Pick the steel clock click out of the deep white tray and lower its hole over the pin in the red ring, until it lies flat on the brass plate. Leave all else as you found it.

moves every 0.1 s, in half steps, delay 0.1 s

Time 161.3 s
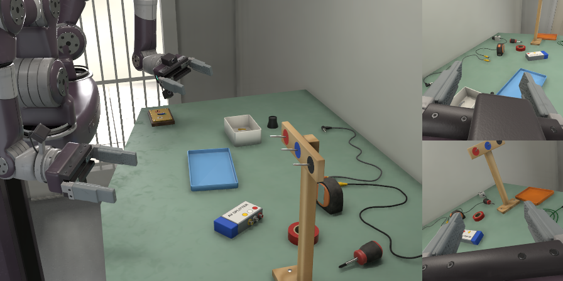C524 R459614456597507475474520406094e404542479 L490613588567507426428528437094e449541627

B516445489
B515450490
B514456492
B512461493
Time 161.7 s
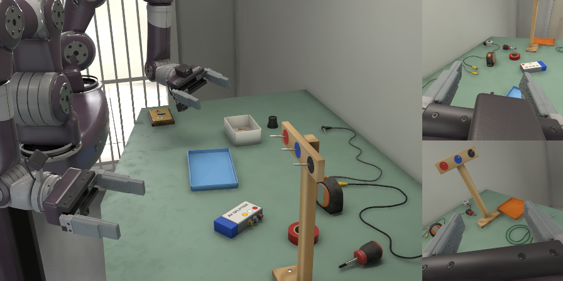C524 R464614430596507472471520406094e411542457 L500613561565507424426528439094e460541603

B510467493
B508473494
B506480496
B504487498
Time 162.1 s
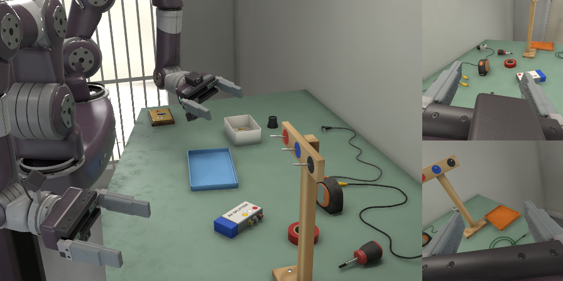C524 R467614415595507470469520407094e414542444 L505613546563507423425528441094e466541590

B502494499
hold
hold
hold
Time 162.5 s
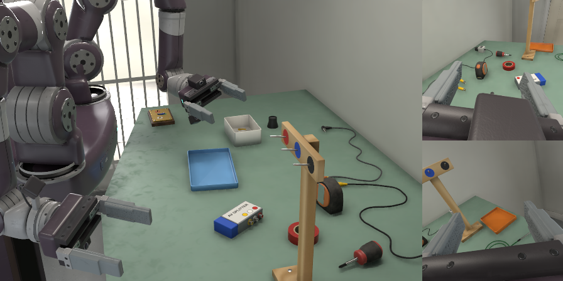C524 R468614413595507470469520407094e414542443 L506613544563507423424528441094e466541589

hold
hold
L501502501503500500500
L507510502508500500500
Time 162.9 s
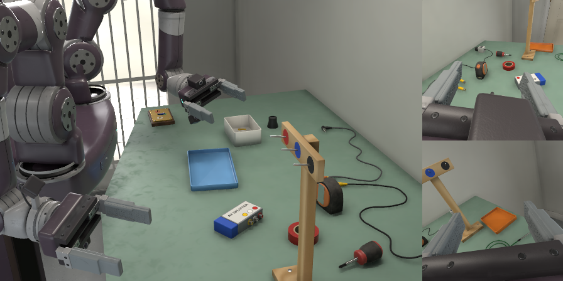C524 R468614413595507470469520407094e414542443 L506613543563507423424528441094e466541589

L517522503516500502500
L530536508527500502500
L542548512540498504500
L551554521547496505500
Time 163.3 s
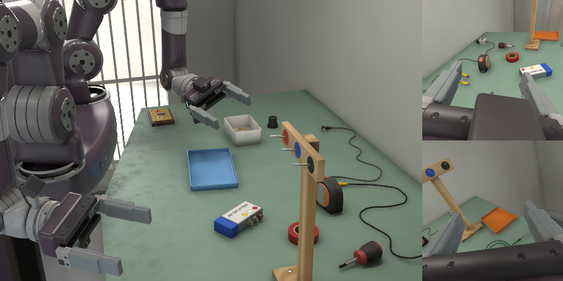C524 R468614413595507470469520407094e414542443 L511619545563520425424537446094e467540586

L559556529554494507500
L567554541561492508500
L573546552565490510500
L571532559565486513500
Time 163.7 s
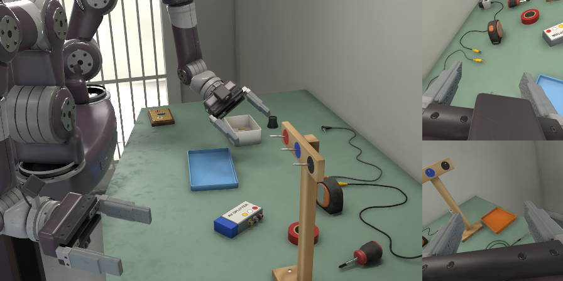C524 R468614413595507470469520407094e414542443 L525632552564551443424552462094e468537581

L568518576560476517500
L558506627545446526500
L533498673526414536500
L499492675511400540500
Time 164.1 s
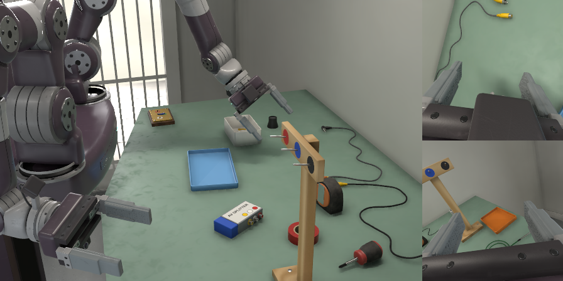C524 R468614413595507470469520407094e414542443 L539636575562577486425552458094e468532579

L470486648499400540500
L451480614491406539500
L442478572484416538500
L440474541480426534500
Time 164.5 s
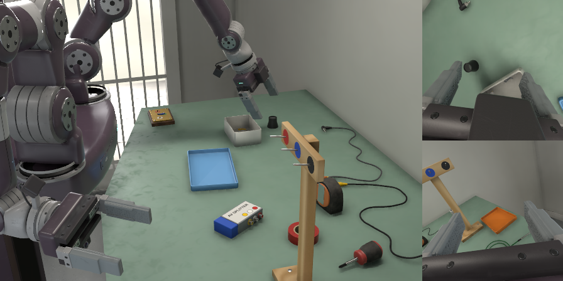C524 R468614413595507470469520407094e414542443 L531633603533593517460530413094e468528583

L443474516477438528500
L452476499475448526500
L465478489478460521500
L473482487481470515500
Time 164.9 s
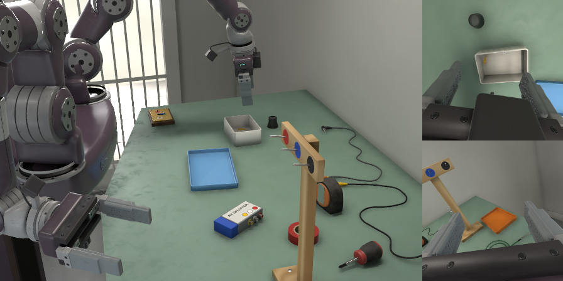C524 R468614413595507470469520407094e414542443 L520628605507599508498508400094e466527586

L483486488487482510500
L492492494493492507500
L496496499
L497498500500498500500
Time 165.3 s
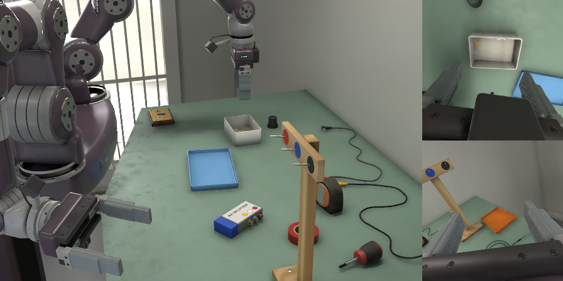C524 R468614413595507470469520407094e414542443 L518626603500600500509500400094e466527586

hold
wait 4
L499498501
hold
hold
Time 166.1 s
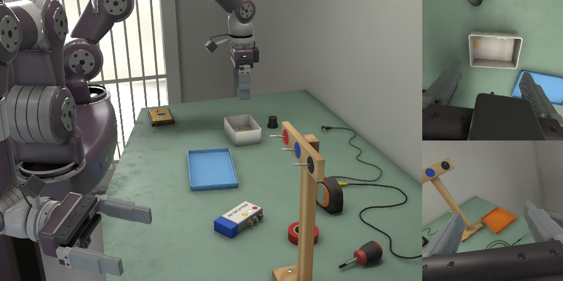C524 R468614413595507470469520407094e414542443 L517626603500600500510500400094e466526586

L501508499500500500475
L503520494500500500460
L506534492500502500460
L509546489500502500460
L510554487
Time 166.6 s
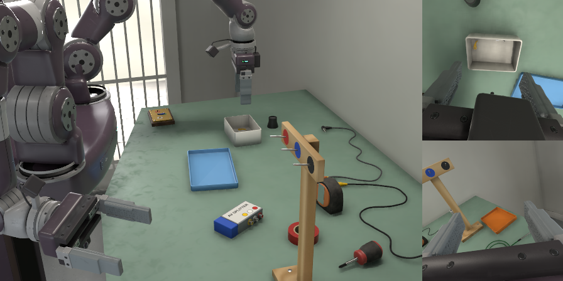C524 R468614413595507470469520407094e414542443 L519632602500600500509500400094e470531587

L509556486
L506550489499500499460
L503546494499500499473
L500542497
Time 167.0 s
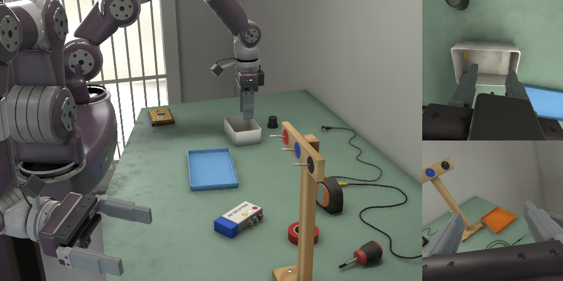C524 R468614413595507470469520407094e414542443 L521644600499600500509500400032e476538587

L499538499
L499536499
L499534501501500499500
L497530500
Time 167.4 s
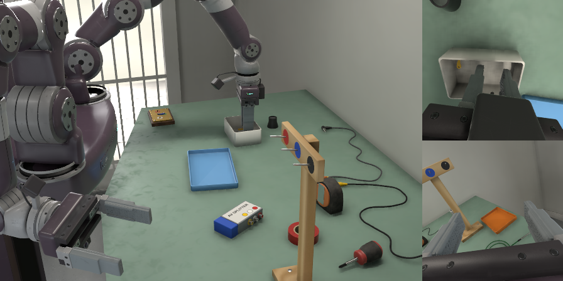C524 R468614413595507470469520407094e414542443 L521653599500600500509500400029e480543588

L497520500
L499510501
hold
hold
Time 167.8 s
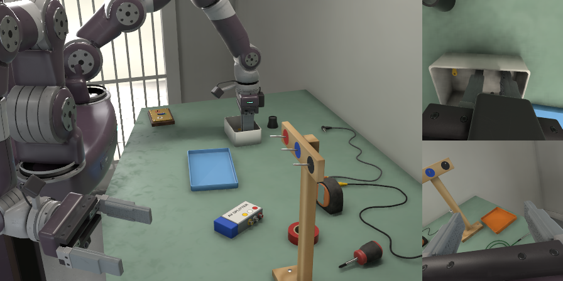C524 R468614413595507470469520407094e414542443 L521657599500600500509500400029e481545588

L499498499
hold
hold
L501500501
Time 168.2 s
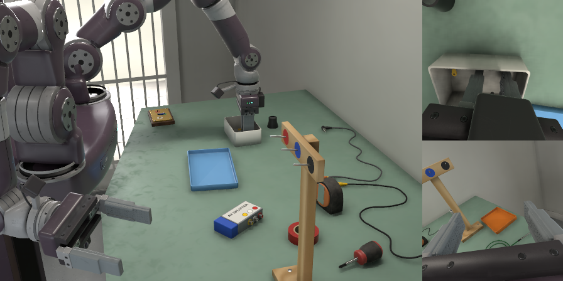C524 R468614413595507470469520407094e414542443 L521657599500600500509500400029e481545588

L503502503
L504504501500498500500
L506504500
L503504500
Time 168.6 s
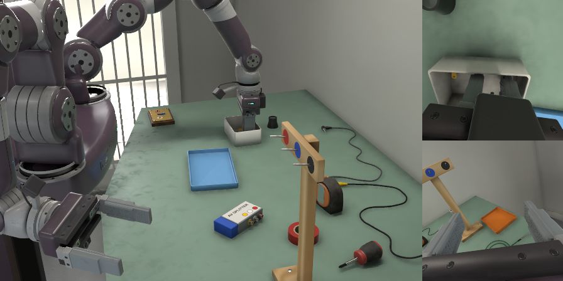C524 R468614413595507470469520407094e414542443 L522658599500600500510500401029e482546588

L501504501
L499502501
hold
hold
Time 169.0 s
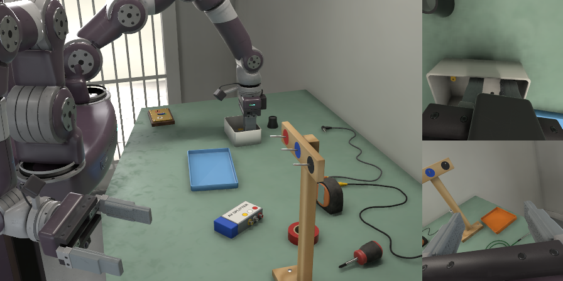C524 R468614413595507470469520407094e414542443 L522659600500600500510500400029e482547588

L499500501500500500471
hold
hold
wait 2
L497496500
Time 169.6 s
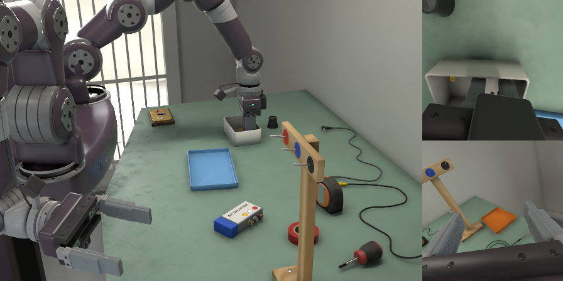C524 R468614413595507470469520407094e414542443 L522659600500600500510500400023e482547589

L497492500
L494480500
L490470498
L490454498
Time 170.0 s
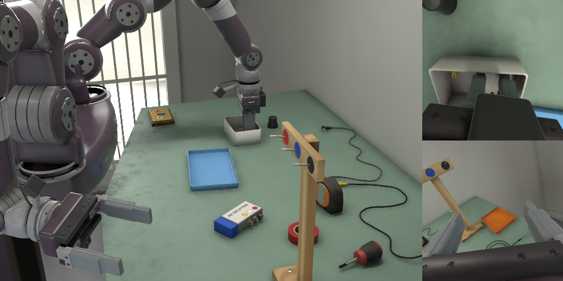C524 R468614413595507470469520407094e414542443 L521655599500600500510500400023e480544588

L493442498
L496440499
L497448500
L497470500
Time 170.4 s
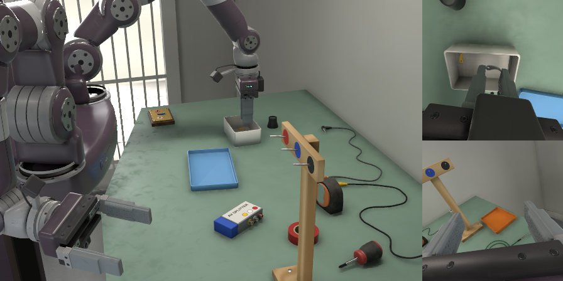C524 R468614413595507470469520407094e414542443 L520643599500600500510500400023e475536586

hold
L499498501
hold
hold
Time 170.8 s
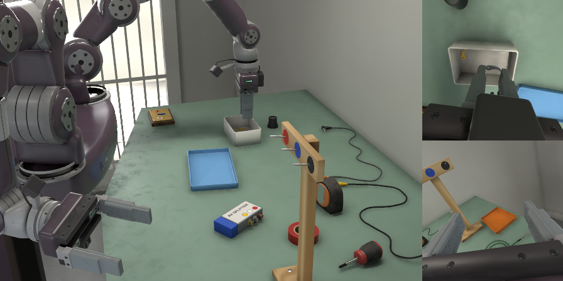C524 R468614413595507470469520407094e414542443 L520641599500600500510500400023e474535586

L491496505497502494500
L483494511495506491500
L471488522490510484500
L460486530489514477500
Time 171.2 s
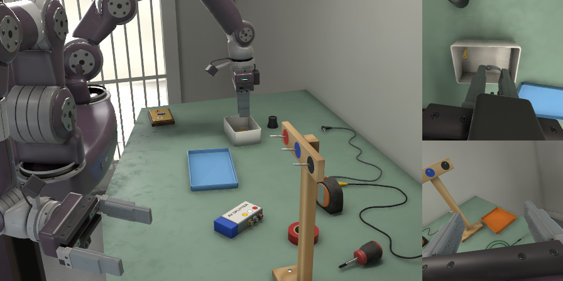C524 R468614413595507470469520407094e414542443 L517640602507600496505496400023e470532589

L453484534489516471500
L451484536491516470500
L453486537494516470500
L453490537496516470500e450488534
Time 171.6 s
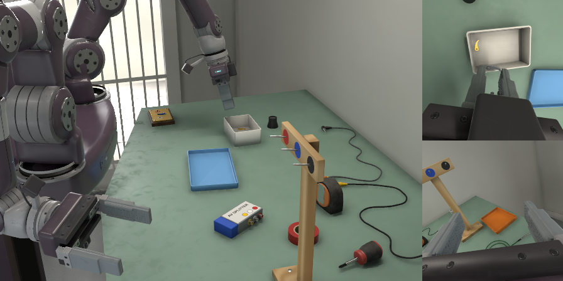C524 R468614413595507470469520407094e414542443 L506637610528595487492489401023e457526597

L454490539501514469500e451490536
L453490540505514468500
L445494544510516473500
L440496550516516479500
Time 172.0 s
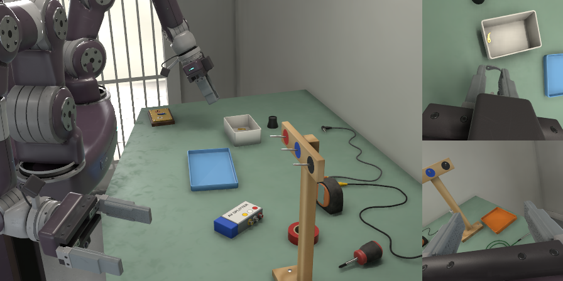C524 R468614413595507470469520407094e414542443 L495636619548587486479496402023e446525604

L432500554523516489500
L427504557527516499500
L430506554525516509500
L435510548522516520500
